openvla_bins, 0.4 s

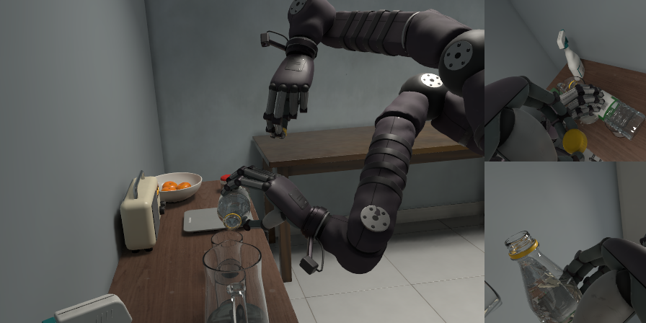R -16 87 829, -82 15 56, -31 -93 -21, 50, tips 17 9 140, 21 73 141, 4 74 140, -13 72 136, -28 69 120. L 79 -65 865, -3 93 38, 38 -34 86, 23, tips 15 -22 140, 24 -61 140, 6 -59 139, -9 -36 57, -23 -36 51. Camera 1358, -6 -96 -27

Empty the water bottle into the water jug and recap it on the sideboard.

128 123 127 149 127 128 78 128 128 128 128 128 128 128 128 128 128 128 128 128 128 128 128 128 128 128 128 128 16 128 128 128 128 128 128 128 128 128 128 128 128 128 128 128
